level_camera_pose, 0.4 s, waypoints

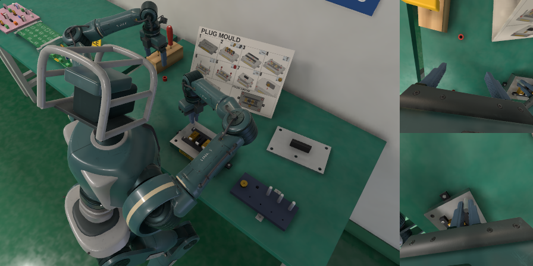R -7 878 755, 1 100 -1, 81 -1 59, 11. L -172 756 993, 2 100 1, 74 -1 -67, 90. Base. Camera 944, 2 79 61, 100 -2 0
R498720439501600499581499559011 L457689498502600501574499433090 B500500500

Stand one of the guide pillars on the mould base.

R498719439501600499581499559026
